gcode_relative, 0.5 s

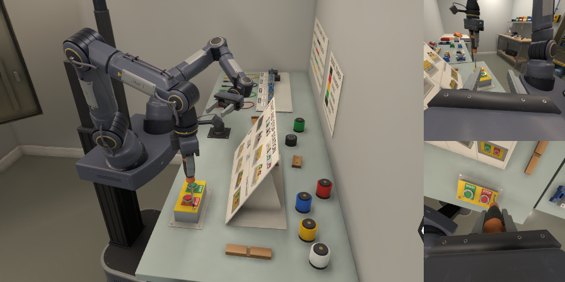R 420 -329 216, -1 0 -100, 55 -83 0, 32. L 386 12 230, -25 -97 -8, -97 25 0, 56. Base. Camera 757 -1015 769, -31 80 -52, 94 33 -4

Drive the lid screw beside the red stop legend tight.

T1 G91 G1 X1.2 Y-0.6 Z0.0 A0.2 B-0.1 C56.3 S0.0
